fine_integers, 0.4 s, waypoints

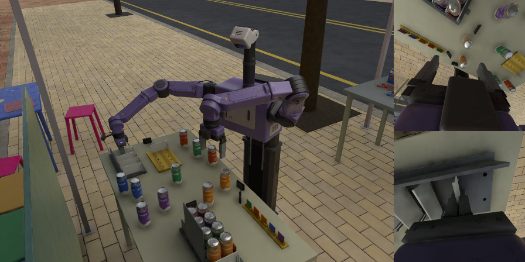R 527 -557 40, 0 0 -100, -35 -94 0, 7. L 500 141 332, 0 0 -100, 0 -100 0, 94. Base. Camera 1322 879 1057, -61 -62 -49, -68 73 -6
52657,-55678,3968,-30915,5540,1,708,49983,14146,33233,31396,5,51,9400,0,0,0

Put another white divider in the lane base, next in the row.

52661,-55682,2161,-30964,5517,38,8,50263,13973,33097,31415,-1,-2,9400,7,1,5
